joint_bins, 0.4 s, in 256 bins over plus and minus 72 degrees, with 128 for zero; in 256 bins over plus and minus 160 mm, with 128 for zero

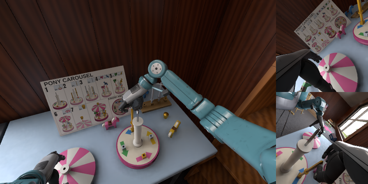R joints 49 28 -30 87 80 -89 -54, 496 -141 193, 0 10 -99, 4 99 10, 14, tips 17 26 106, 17 67 108, 6 44 74. L joints -1 9 -19 137 -7 -92 19, 374 168 122, 0 0 -100, -100 0 0, 96, tips 15 12 123, 21 -106 124, 4 -106 125. Torso joints 334. Base. Head -22 41. Camera 137 -31 637, 70 -28 -66, -37 -93 0

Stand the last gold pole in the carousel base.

130 133 134 130 127 129 139 38 128 128 128 128 128 128 128 128 128 128 128 128 128 128 128 128 255 128 128 128 128 128 128 128 128 128 128 128 128 128 128 128
